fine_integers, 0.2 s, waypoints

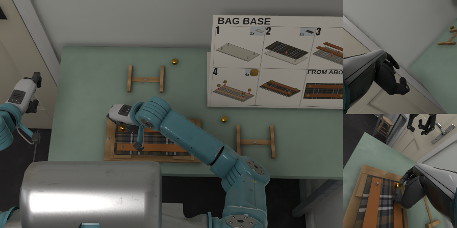R 448 37 23, 0 0 -100, 49 87 0, 5, tips 19 33 107, 18 60 109, 7 45 69. L 504 274 119, 41 -7 -91, -89 16 -42, 19, tips 17 -23 106, 17 -70 108, 6 -43 74. Base. Camera -52 -124 1310, 39 2 -92, 3 -100 -1
44786,3662,2300,-8029,-30355,-47,465,1892,3285,10653,1848,5995,10853,661,4505,6934,50384,27372,11857,-18176,21600,-4700,1872,1715,-2308,10637,1705,-7032,10779,642,-4329,7422,0,0,0

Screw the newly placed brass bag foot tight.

44673,3757,2199,-8024,-30350,-30,831,2081,3028,10602,1745,6405,10800,662,4505,6857,50393,27382,11880,-18176,21599,-4704,1878,1678,-2296,10685,1678,-7022,10711,644,-4339,7422,-12,-18,0
